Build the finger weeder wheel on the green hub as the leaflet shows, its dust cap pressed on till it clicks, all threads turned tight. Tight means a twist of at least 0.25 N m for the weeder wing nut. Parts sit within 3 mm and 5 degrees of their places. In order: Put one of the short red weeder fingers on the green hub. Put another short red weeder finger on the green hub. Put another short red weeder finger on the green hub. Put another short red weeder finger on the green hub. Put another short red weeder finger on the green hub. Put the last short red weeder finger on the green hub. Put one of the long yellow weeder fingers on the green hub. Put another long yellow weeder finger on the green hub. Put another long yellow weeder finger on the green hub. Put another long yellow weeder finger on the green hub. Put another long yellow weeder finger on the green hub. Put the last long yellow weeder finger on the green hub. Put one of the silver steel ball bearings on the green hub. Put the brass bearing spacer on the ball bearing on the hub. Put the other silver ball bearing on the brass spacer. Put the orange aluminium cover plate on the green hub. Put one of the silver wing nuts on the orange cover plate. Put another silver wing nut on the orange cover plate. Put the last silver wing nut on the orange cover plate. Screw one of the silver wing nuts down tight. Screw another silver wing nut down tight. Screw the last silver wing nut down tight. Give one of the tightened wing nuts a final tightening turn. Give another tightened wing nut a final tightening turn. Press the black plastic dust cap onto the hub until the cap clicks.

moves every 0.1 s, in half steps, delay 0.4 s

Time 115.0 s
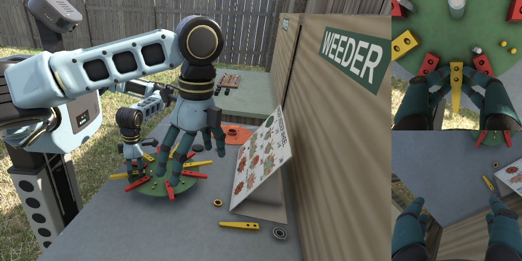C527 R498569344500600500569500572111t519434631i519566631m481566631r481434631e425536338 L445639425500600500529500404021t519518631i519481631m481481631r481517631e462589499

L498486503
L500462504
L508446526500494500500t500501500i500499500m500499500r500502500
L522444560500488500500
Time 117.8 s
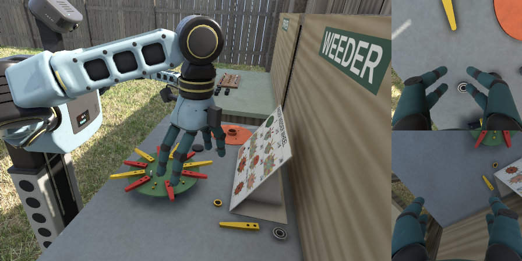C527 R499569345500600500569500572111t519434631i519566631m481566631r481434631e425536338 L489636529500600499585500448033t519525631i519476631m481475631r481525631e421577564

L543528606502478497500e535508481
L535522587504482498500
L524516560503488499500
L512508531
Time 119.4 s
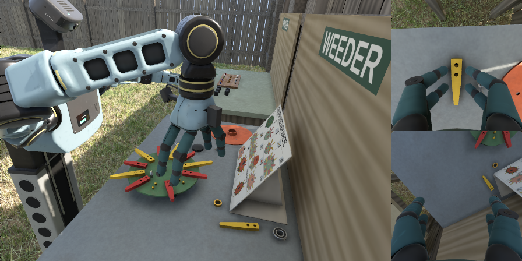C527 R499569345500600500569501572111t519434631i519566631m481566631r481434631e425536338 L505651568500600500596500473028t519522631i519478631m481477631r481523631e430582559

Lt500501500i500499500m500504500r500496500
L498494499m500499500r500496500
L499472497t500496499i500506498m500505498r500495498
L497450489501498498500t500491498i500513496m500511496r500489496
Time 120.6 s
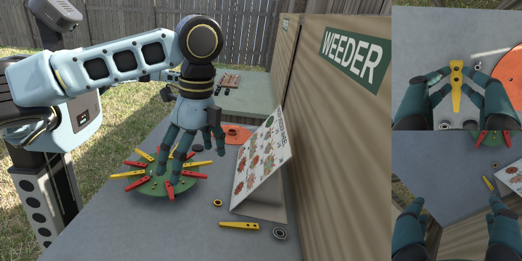C527 R498569345499600500569501572111t519434631i519566631m481566631r481434631e425536338 L504642554500600501598500482017t519516631i519483631m481484630r481516630e427579561

L486468370499474502500
L486468370499474502500e549502467
L486468370497474501500e556498459
L486468370497474501500
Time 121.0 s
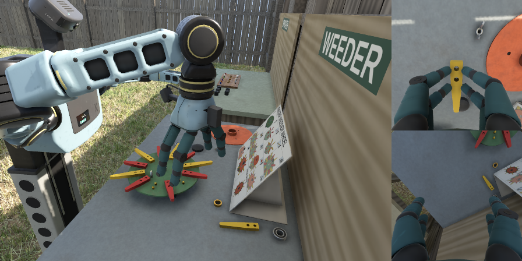C527 R499569345499600500569501572111t519434631i519566631m481566631r481434631e425536338 L502637533501600501600499496017t519516631i519483631m481484630r481516630e429579560

L486472370499474502500
L486474370499474502500
L486476370500474500500
L485478371498472499500
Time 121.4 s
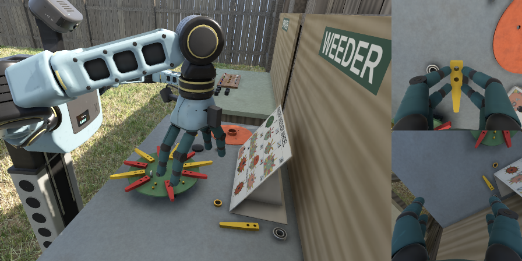C527 R499569345499600500569501572111t519434631i519566631m481566631r481434631e425536338 L500631510501600501599499513017t519516631i519483631m481484630r481516630e437580554

L486484370498472499500
L485488371498474499500
L486494370498474499500
L486498370498474499500
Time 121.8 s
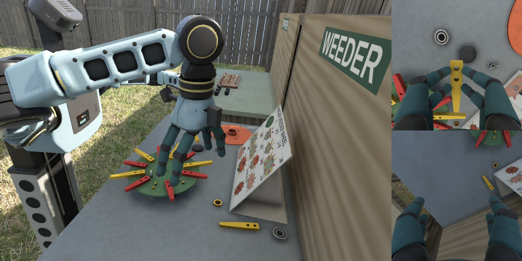C527 R499569345500600500569501572111t519434631i519566631m481566631r481434631e425536338 L498626484500600501595500531017t519516631i519483631m481484630r481516630e451581540

L486504370498474499500
L485510371498474499500
L485516371498474499500
L487518372498474499500
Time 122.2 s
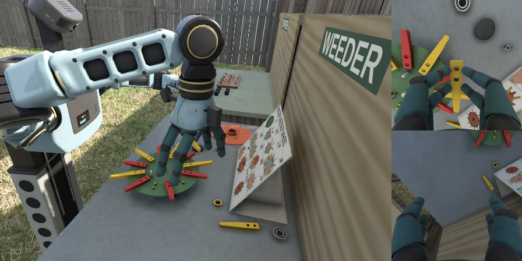C527 R499569344500600500569501572111t519434631i519566631m481566631r481434631e425536338 L495624460500600501589499546017t519516631i519483631m481484630r481516630e460581523

L487520372498474499500
L487524379498474499500
L488534408498480499500
L492542444497488498500
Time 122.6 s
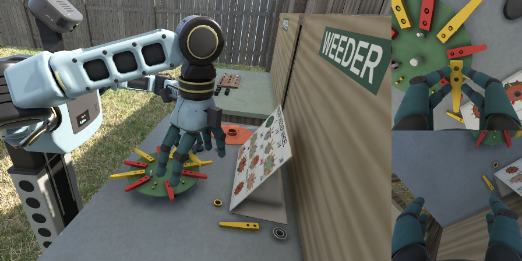C527 R499569344500600500569500572111t519434631i519566631m481566631r481434631e425536338 L494626439500600501581499559017t519516631i519483631m481484630r481516630e463582508

L496534476497494498500
L500518496
L499504502
hold
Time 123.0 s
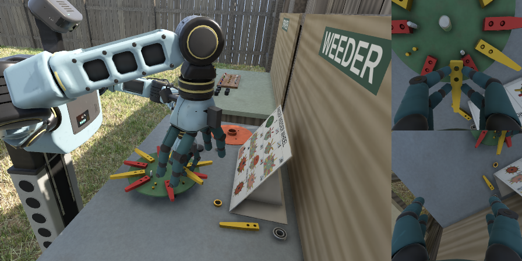C527 R498569344500600500569500572111t519434631i519566631m481566631r481434631e425536338 L491631416499600502570499571017t519516631i519483631m481484630r481516630e462583485

hold
hold
hold
L499500506
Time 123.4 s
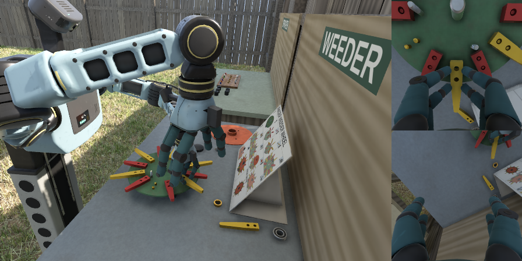C527 R499569345500600500569501572111t519434631i519566631m481566631r481434631e425536338 L491635414500600500569500572017t519516631i519483631m481484630r481516630e461584484

hold
hold
L498498503
hold
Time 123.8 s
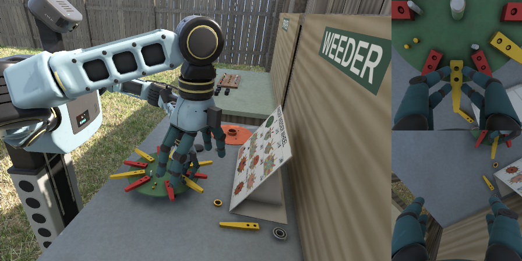C527 R498569344500600500569500572111t519434631i519566631m481566631r481434631e425536338 L491635414500600500569500572017t519516631i519483631m481484630r481516630e461584485

hold
L496506502
L495514504
L495522504
L498524503
L498516503
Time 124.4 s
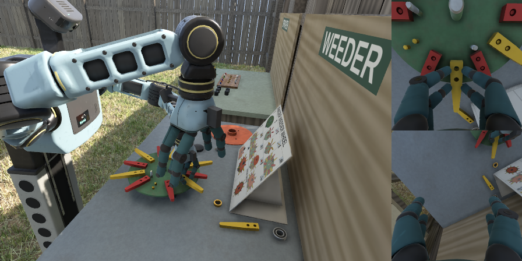C527 R498569344500600500569500572111t519434631i519566631m481566631r481434631e425536338 L491635414500600500569500572017t519516631i519483631m481484630r481516630e461584485

hold
hold
Lt500493497i500513495m500511496r500490496
Lt500497499i500504499m500504499r500496499
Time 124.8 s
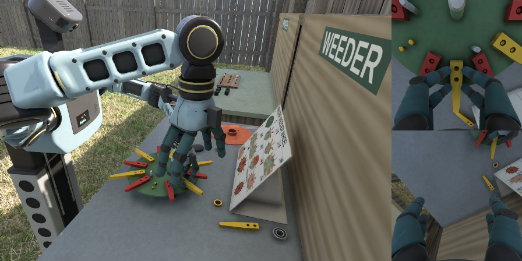C527 R499569344500600500569500572111t519434631i519566631m481566631r481434631e425536338 L491639415500600500569500572017t519516631i519483631m481484630r481515630e461586485

Lt500501500i500499500m500499500r500501500
Lt500503500i500497500m500497500r500503500
Lt500505500i500495500m500495500r500505500
Lt500506500i500494500m500494500r500506500
Li500496500m500496500
hold
L497496501
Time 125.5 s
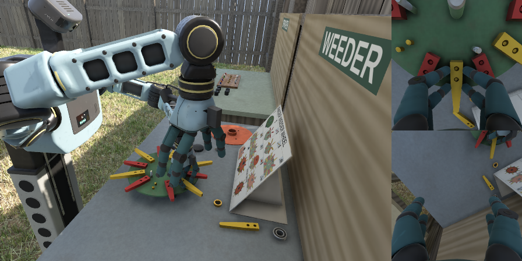C527 R498569344500600500569500572111t519434631i519566631m481566631r481434631e425536338 L491639415500600500569500572023t519519631i519480631m481481631r481518631e461586485

L499478502
L499456502
L498442503
L496442502
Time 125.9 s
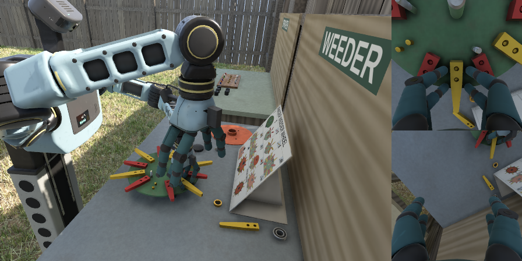C527 R499569344500600500569500572111t519434631i519566631m481566631r481434631e425536338 L491639415500600500569500572031t519524631i519476631m481477631r481523631e461586485

L498458503
hold
hold
hold
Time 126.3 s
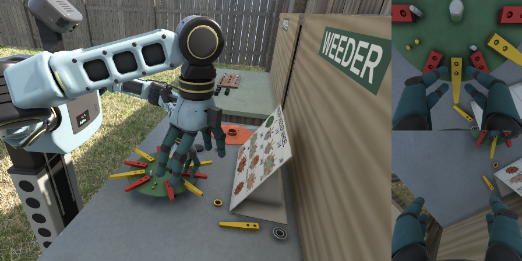C527 R498569344500600500569500572111t519434631i519566631m481566631r481434631e425536338 L491631415500600500569500572031t519524631i519476631m481477631r481523631e462582486

hold
R496500502500496500500
R496506502502486501500
R493516503502470501500
R491526504502454504500
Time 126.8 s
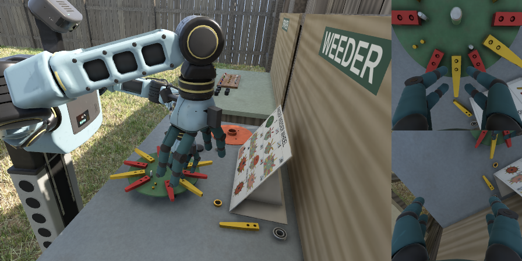C527 R499569344500600500569500572111t519434631i519566631m481566631r481434631e425536338 L491628415500600500569500572031t519524631i519476631m481477631r481523631e462581485

R489534503504436505500e502528485
R486542503507422504500e504538479
R485548502508408502500e500542474
R479550499511396502500e497548470
